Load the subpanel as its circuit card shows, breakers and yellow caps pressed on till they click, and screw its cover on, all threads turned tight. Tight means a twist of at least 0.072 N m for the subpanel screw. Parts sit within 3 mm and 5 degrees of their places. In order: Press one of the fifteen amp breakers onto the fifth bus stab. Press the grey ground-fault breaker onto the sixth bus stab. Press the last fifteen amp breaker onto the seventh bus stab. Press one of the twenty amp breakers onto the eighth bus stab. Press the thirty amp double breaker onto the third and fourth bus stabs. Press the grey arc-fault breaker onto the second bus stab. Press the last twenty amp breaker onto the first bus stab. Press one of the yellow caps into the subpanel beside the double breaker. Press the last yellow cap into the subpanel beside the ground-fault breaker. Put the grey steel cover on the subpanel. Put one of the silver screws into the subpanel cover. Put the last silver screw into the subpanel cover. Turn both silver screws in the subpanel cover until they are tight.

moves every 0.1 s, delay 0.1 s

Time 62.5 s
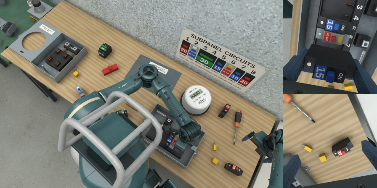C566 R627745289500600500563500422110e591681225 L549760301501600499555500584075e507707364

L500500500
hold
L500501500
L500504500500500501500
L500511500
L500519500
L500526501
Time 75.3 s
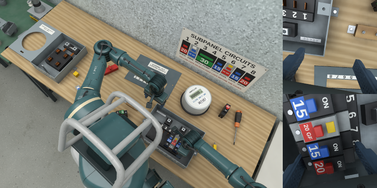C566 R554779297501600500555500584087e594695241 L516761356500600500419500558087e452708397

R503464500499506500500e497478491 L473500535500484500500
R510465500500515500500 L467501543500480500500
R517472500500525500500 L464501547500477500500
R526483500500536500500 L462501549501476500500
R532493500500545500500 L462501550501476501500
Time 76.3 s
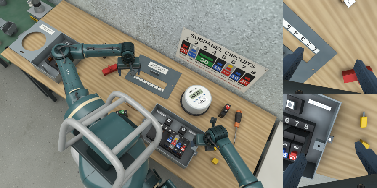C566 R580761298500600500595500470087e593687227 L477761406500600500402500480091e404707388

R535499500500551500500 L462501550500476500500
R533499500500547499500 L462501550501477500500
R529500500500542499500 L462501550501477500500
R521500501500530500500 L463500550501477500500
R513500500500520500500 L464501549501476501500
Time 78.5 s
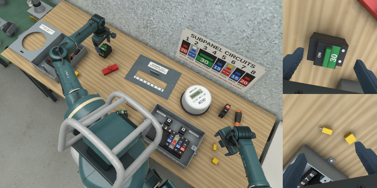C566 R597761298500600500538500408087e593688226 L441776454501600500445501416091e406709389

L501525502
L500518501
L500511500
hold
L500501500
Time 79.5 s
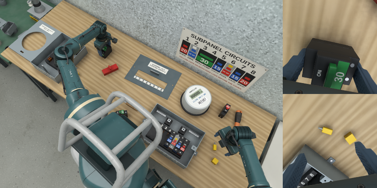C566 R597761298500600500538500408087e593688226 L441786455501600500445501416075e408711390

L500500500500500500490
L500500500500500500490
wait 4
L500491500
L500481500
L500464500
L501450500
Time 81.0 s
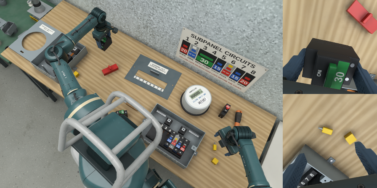C566 R597761298500600500538500408087e593688226 L448756444501600501445501416075e401706386

L533497445
L535500442
L535501441
L536500442
L536501442
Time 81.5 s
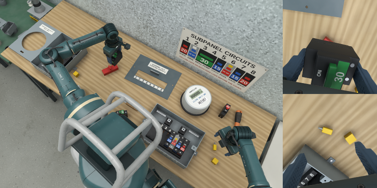C566 R597761298500600500538500408087e593688226 L466755415501600501445501416075e398706384

L535501442
L535500442e521499513
Re500499500 L536500442e529498516
L536500442e537499519
L536500442e544501519
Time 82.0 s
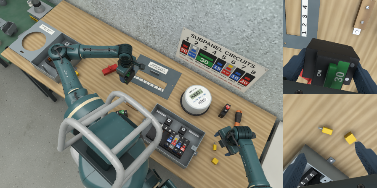C566 R597761298500600500538500408087e593688226 L485756385501600500445501416075e410706391

L535500441e552500518
L535501441e560499515
L535500442500500500500e567499511
L536500441e572498505
L536500442e576498497
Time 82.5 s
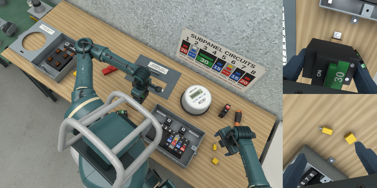C566 R597761298500600500538500408087e593688226 L504756355500600500445500416075e443705398

L535499443e575497489
L535499442
L536500442
L534501445
L529504452
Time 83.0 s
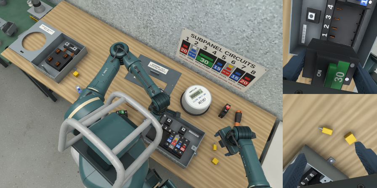C566 R597761298500600500538500408087e593688226 L523756325500600500445500416075e482704387

L523507462
L515509476499499499500
L508509488
L503505496
hold
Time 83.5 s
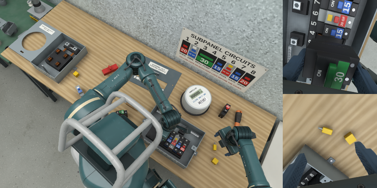C566 R597761298500600500538500408087e593688226 L530760313500600499446499416075e493707379

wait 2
L500501501
L500504501
L500510501
L500517501
L500525501499500500500e498510501
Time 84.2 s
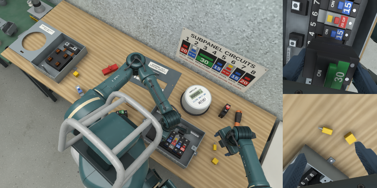C566 R597761298500600500538500408087e593688226 L530763314500600499446499416075e493709379

L500530500
L500529499
L500525499
L500522500
L500519500
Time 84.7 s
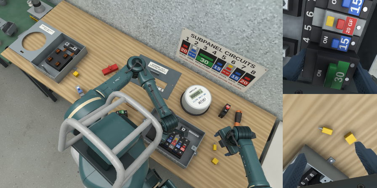C566 R597761298500600500538500408087e593688226 L530778314500600498446499416075e492716379

L500516500
L499513499
L499511500
L499506500
L499501499
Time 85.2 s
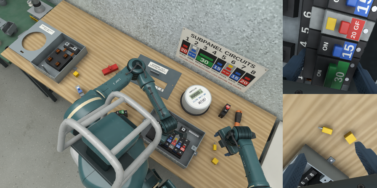C566 R597761298500600500538500408087e593688226 L530781314501600499446499416075e492718379

L499496499
hold
L499495499
hold
hold
L499496499500500500511
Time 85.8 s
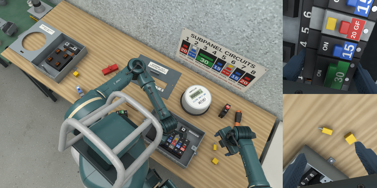C566 R597761298500600500538500408087e593688226 L530781314501600499446499416075e492718379

hold
hold
hold
L500499501
L500492500
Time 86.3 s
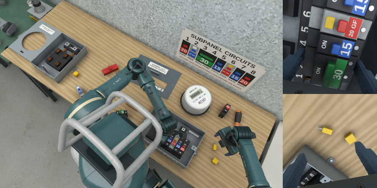C566 R597761298500600500538500408087e593688226 L530780314501600499446499416086e492717379

L500482500
L501469500
L501462501
L500465500
L500476500
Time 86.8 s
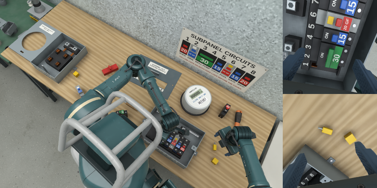C566 R597761298500600500538500408087e593688226 L530765314501600499446499416086e493709379

L500488500
hold
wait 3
B500500501
B501498510
B503495526
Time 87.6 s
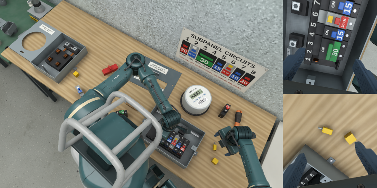C566 R597761299500600500538500408087e593688227 L530762314501600499446499416086e492708380

B505491544
B506489557
B507487563
B507487562
B506489552
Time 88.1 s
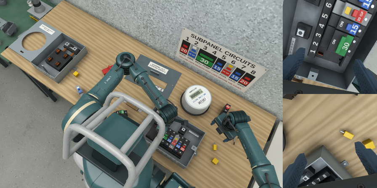C566 R595761319500600500555500416087e605688250 L527762322501600499462499407086e476708380

B504493538
B502497519
hold
hold
hold
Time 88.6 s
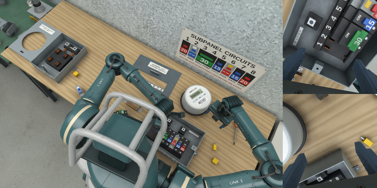C566 R593761330500600500562500422087e608688259 L524762326501600499471499404086e470708379

hold
L493500504500498500503
L484500508500496500505
L470500515500493500500
L458499521500491500500
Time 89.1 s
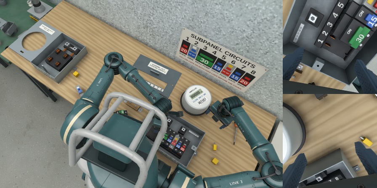C566 R593761330500600500562500422087e608688259 L520762328501600499475499403091e463708382

L450499529500488500500
L449500535500486501500
L452500541500486501500
L455500546500486501500
L455500547500486501500
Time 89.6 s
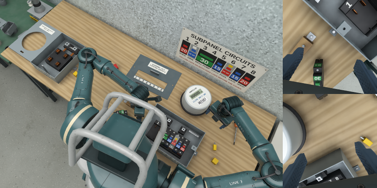C566 R593761330500600500562500422087e608688259 L494761346502600499497499400091e426708385

L453500546500487501500e428495480
L451500542500489501500e431493474
L448500538500489501500
L444500532501489501500
L442500525501489501500
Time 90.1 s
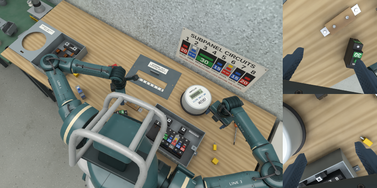C566 R593761330500600500562500422087e608688259 L468761368501600499520499402091e389707369

L439500519500489500500
L437500514500488500500
L436500507500488501500
L436500503500487501500
L439502503500487501500
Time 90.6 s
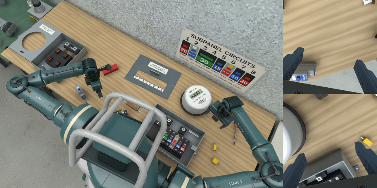C566 R593761330500600500562500422087e608688259 L435761375501600499540499408091e366705338

L444505506501487501500
L457511508501490501500e491500468
L470516507500493501500
L485517505
L494515502
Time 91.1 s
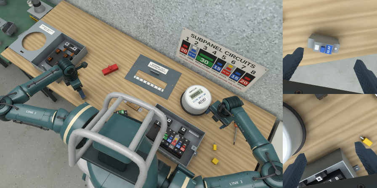C566 R593761330500600500562500422087e608688259 L411767377500600500556500417091e362704322

L499508501500499500500
hold
hold
hold
hold
L501505501
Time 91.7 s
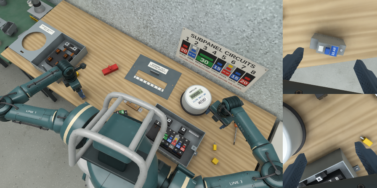C566 R593761330500600500562500422087e608688259 L411770378500600500556500417091e362704322

L501512503
L500521504501501500500
L501527505501501499500
L501528503
L500524502
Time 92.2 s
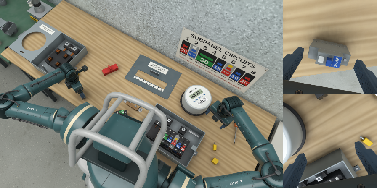C566 R593761330500600500562500422087e608688259 L411781380501600501556500417091e363703326

L500517501
L500511500
L500505500
hold
hold
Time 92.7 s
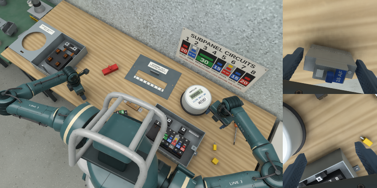C566 R593761330500600500562500422087e608688259 L411786380501600501556500417091e363703329

L500500500500500500460
L500500500500500500460e498504497
L500500500500500500460e500504499
L500500500500500500460
L500500500500500500490
L500500500500500500490
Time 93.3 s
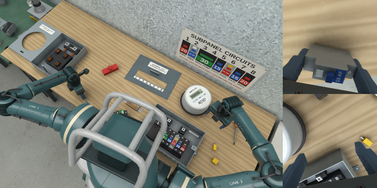C566 R593761330500600500562500422087e608688259 L411786380501600501556500417075e363704328

L500500500500500500490
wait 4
L500492500
L500481500
L500465500
L501453499
L505447497500502500500e498503490
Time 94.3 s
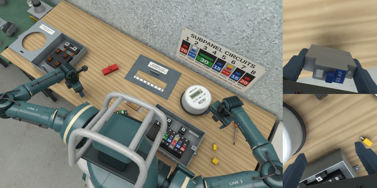C566 R593761330500600500562500422087e608688259 L411772380501600501556500417075e362703324

L512450494500504500500e500505498
L525462491500508500500e504504512
L539476489500512501500e507501527
L552490491500515501500e513501544
L560497494499517500500e522501556
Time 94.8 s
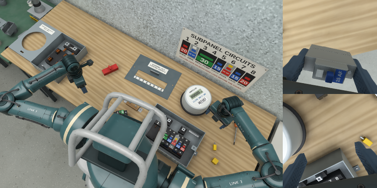C566 R593761330500600500562500422087e608688259 L427755376500600501541501409075e365705334

L564500494499517500500
L565500493500517500500
L564500488500515499500
L562500482500514499500
L560500475500514499500e557500549
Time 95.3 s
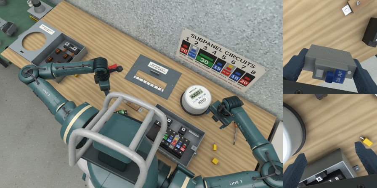C566 R593761330500600500562500422087e608688259 L461755370500600500513500401075e386706366

L557500470500513499500e562498542
L554500464500513499500e567498536
L550500459500514500500e570498528
L546500454500515500500
L542499450499516499500
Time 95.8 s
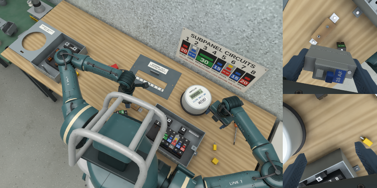C566 R593761330500600500562500422087e608688259 L491756348500600501484501401075e422705384

L539499448499517499500
L539500448499518500500
L542501453499518500500
L545501458499518499500
L542504467500515499500
